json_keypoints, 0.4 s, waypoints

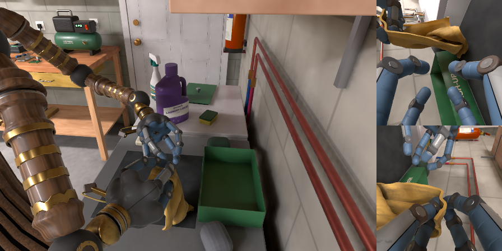R 834 -30 192, 17 97 -19, 72 1 69, 0, tips 0 -6 182, 15 5 180, 4 13 182, -10 2 182. L 793 113 116, 64 -70 -31, -67 -32 -67, 50, tips 0 35 179, 35 0 179, 0 -35 179, -35 0 179. Base. Camera 1006 -459 610, -21 82 -52, 97 25 0
{"right": {"points": [813.3, -146.2, 214.7, 826.6, -30.2, 185.1, 841.0, -30.0, 199.0], "thumb": [0.0, -6.1, 181.6], "index": [14.8, 4.8, 179.7], "middle": [4.0, 13.4, 181.6], "ring": [-10.4, 2.2, 181.6]}, "left": {"points": [716.4, 196.7, 153.4, 769.9, 101.5, 92.4, 817.1, 123.8, 139.6], "thumb": [0.0, 34.9, 178.9], "index": [35.1, -0.1, 178.8], "middle": [-0.1, -35.1, 178.8], "ring": [-34.5, 0.0, 178.8]}, "base": [0.0, 0.0, 0.000]}

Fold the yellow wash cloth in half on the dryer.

{"right": {"points": [811.8, -147.1, 219.6, 825.3, -31.2, 190.0, 839.6, -31.0, 204.0], "thumb": [0.0, 26.5, 159.7], "index": [-24.9, -0.3, 149.1], "middle": [-0.2, -31.3, 146.4], "ring": [33.0, 0.2, 146.0]}, "left": {"points": [716.3, 195.9, 154.3, 769.5, 100.9, 92.9, 816.7, 122.8, 139.9], "thumb": [0.0, 34.7, 178.8], "index": [35.3, -0.5, 178.7], "middle": [0.0, -34.8, 178.6], "ring": [-35.4, -0.2, 178.9]}}
